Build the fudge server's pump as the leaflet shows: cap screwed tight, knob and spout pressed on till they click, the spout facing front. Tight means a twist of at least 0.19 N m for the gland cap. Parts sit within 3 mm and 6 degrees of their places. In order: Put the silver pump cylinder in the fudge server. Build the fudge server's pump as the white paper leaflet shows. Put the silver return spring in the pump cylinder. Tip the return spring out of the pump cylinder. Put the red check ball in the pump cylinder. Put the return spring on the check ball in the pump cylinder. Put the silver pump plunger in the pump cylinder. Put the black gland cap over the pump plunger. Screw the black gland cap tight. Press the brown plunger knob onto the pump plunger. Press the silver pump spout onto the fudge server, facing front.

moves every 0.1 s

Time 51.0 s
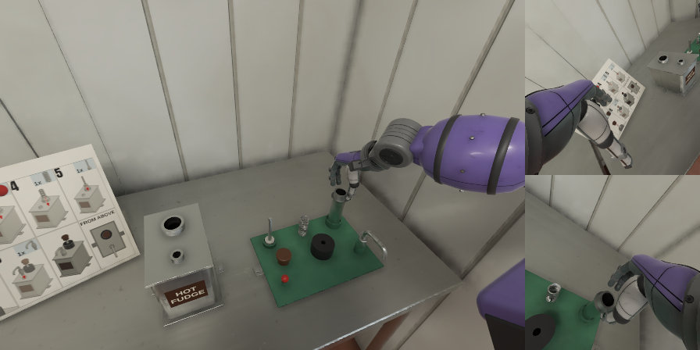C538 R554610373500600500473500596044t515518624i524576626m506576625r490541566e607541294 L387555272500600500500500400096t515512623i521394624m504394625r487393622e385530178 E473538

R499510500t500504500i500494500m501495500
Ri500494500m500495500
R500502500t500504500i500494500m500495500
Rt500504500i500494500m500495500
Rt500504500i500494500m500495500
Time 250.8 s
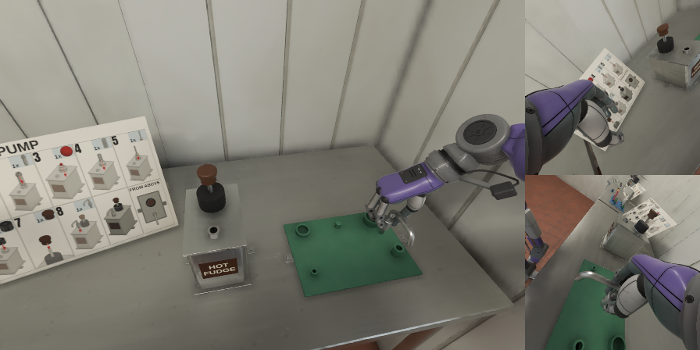C541 R565605334501600500400501506014t515531624i523559625m506560625r490542556e619534273 L397570294499600500487499401037t515479625i524427625m506427626r490460566e378531198 E483541

R448478494
R446479494e490494519
R447482494e487491523
R445483494e484492526
R446485494e482494527
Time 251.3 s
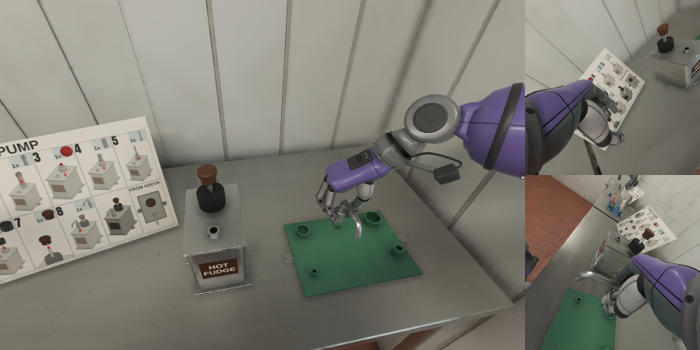C541 R537595331501600500400501506014t515531624i523559625m506560625r490542556e613531283 L397570293499600499487499401037t515479625i524427625m506427626r490460566e378531198 E483541

R445484494e478492529
R445485494e473490531
R445487494e469490531
R446489494e466490530
R444490494e462489530 L500500500
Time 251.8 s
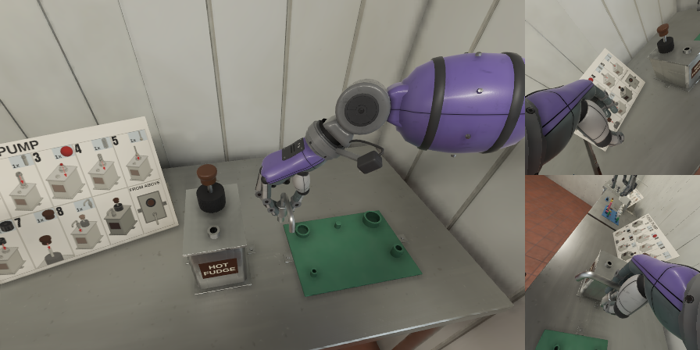C541 R508588328501600500400501506014t515531624i523559625m506560625r490542556e598526300 L397570294499600500487500401037t515479625i524427625m506427626r490460566e378531198 E483541

R444492494e458489529
R445493494e455490526
R450497494e457493521
R460502495500499501500e464497515
R473508497
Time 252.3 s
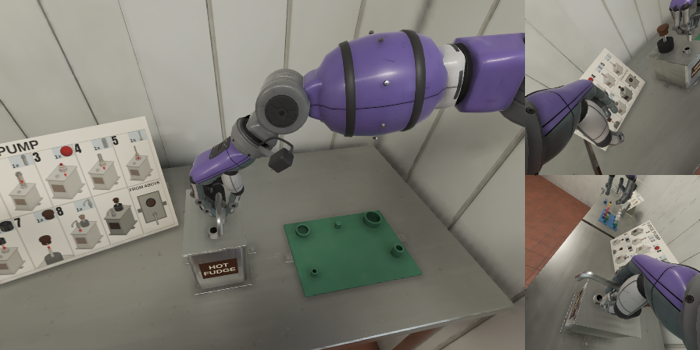C541 R482586326501600499400501505014t515531624i523559625m506560625r490542556e576522312 L397570294499600500487499401037t515479625i524427625m506427626r490460566e378531198 E483541

R487506499
hold
hold
R501500500
hold
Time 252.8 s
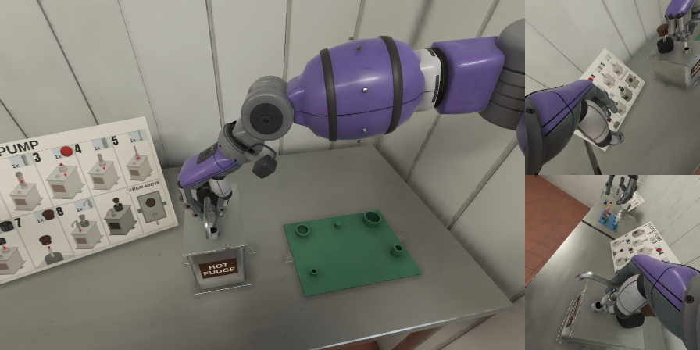C541 R478588326500600500400500505014t515531624i523559625m506560625r490542556e573523314 L397570294499600500487500401037t515479625i524427625m506427626r490460566e378531198 E483541

R500502500499499499500
R500502499497499499500
R500503499497499499500
R500504499497499499500
R500506500498499499500
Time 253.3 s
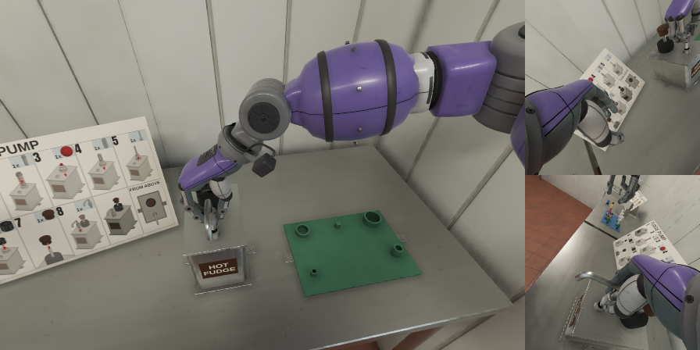C541 R478589325502600496400502504014t515531624i523559625m506560625r490542556e572524314 L397570294499600500487500401037t515479625i524427625m506427626r490460566e378531198 E483541

R500509500
R500511500
R500512500
R500508500
hold
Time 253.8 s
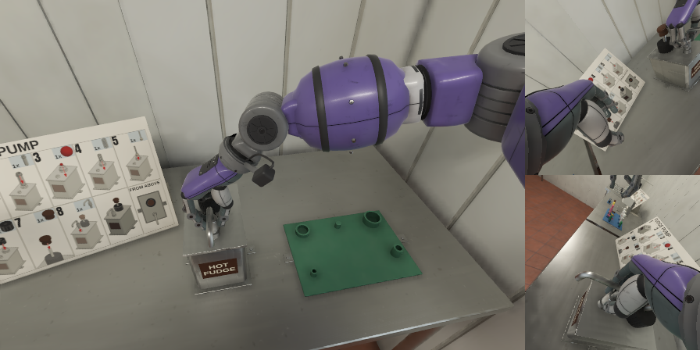C541 R478594325502600495400503503014t515531624i523559625m506560625r490542556e572527315 L397570294499600500487500401037t515479625i524427625m506427626r490460566e378531198 E483541

Rt501521493r500501499
hold
R500501500
R500504500500499500500
R500509500
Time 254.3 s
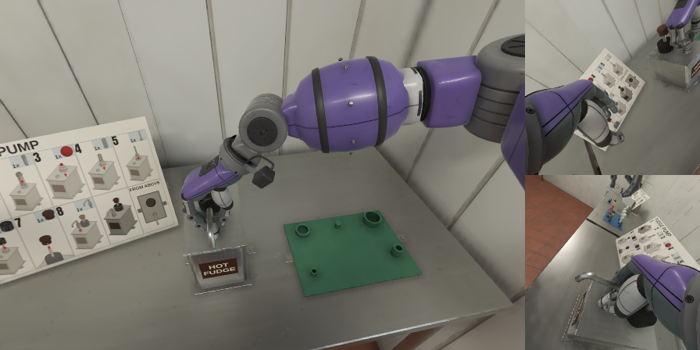C541 R478595325502600495400503503014t514531624i523559625m506560625r490543555e571527315 L397570294499600500487500401037t515479625i524427625m506427626r490460566e378531198 E483541

R500511500
R501511500
R501512500
R501510500
R501506500t503523493m500492497e498498501
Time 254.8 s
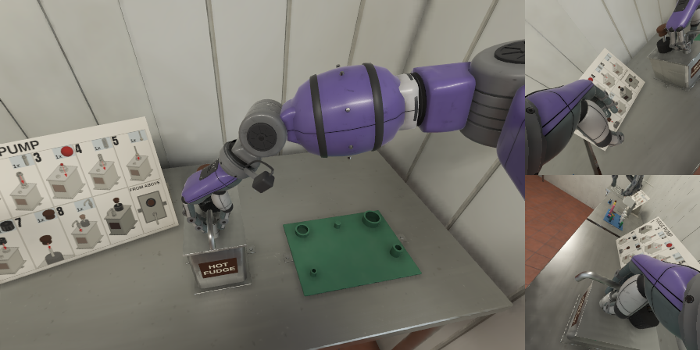C541 R478597325502600495400502502014t514530624i523557625m506559624r490543555e571529315 L397570294499600500487500401037t515479625i524427625m506427626r490460566e378532198 E483541

R502502500
R501499500
R501497500
R501496500
Rt503522492m499490496
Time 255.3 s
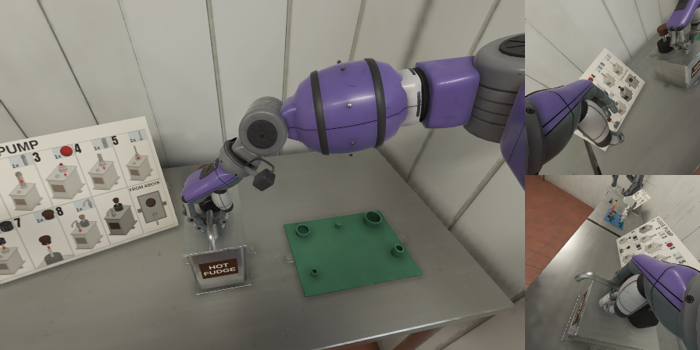C541 R478596325502600495400503502014t514531625i523559625m506560625r490543555e571527315 L397570293499600500487499401037t515479625i524427625m506427626r490460566e378531198 E483541

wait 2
R500499500t501511497i499494498m500495498
Rt500499500i500499500m501500500
R500491500i500501500m501501500
R500481500t500499500i500502500m500502500
R501470500t500499500i500502500m500502500
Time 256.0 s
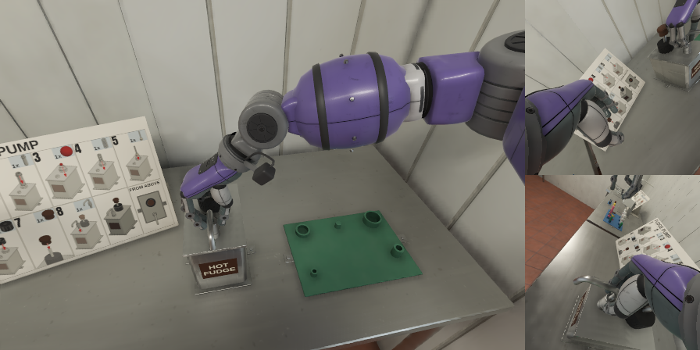C541 R478592325502600495400502502017t514529625i524560626m506562625r490543555e572526314 L397570294499600500487500401037t515479625i524427625m506427626r490460566e378531198 E483541

R501464500t500497500i500504500m500503500r500499501
R501460499t501493500i500510500m500509500r500498505e503480496
R503461498500501500500t501488500i500514500m500513500r500498507e505478495
R513467492501505500500t501485500i500517500m500517500r500498508e517480490
R526476485501509500500
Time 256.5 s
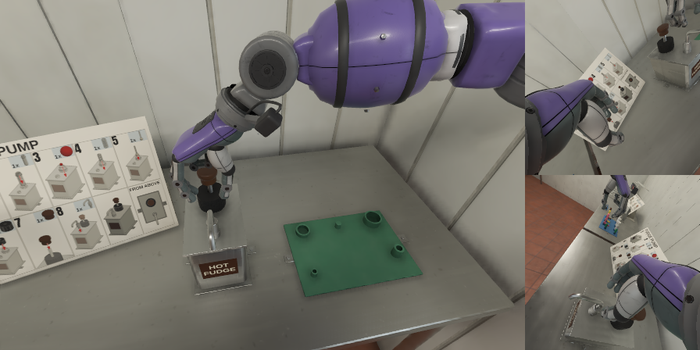C541 R481573323502600496400502505042t515518625i524575626m506575626r490541562e576516311 L397570293500600499487499401037t515479625i524427625m506427626r490460566e378531198 E483541

R534485481502512500500r500499504
R538495479502514500500r500500502
R538498478502515501500i500501500
R536499479502514501500
R530499483501511500500
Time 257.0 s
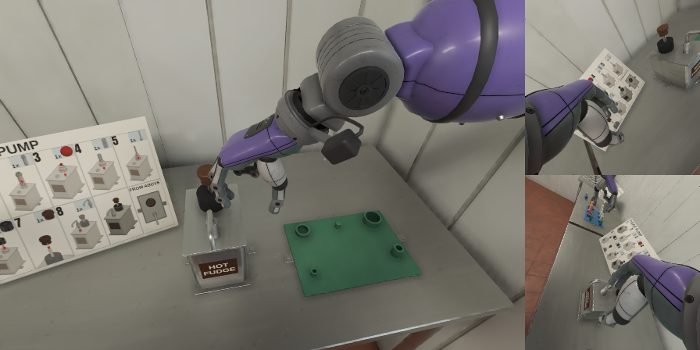C541 R499569313500600500405500530056t515511625i524581626m506582625r490540566e597515299 L397570294500600500487500401037t515479625i524427625m506427626r490460566e378531198 E483541

R521500488501507500500
R511500494500504500500
hold
hold
hold
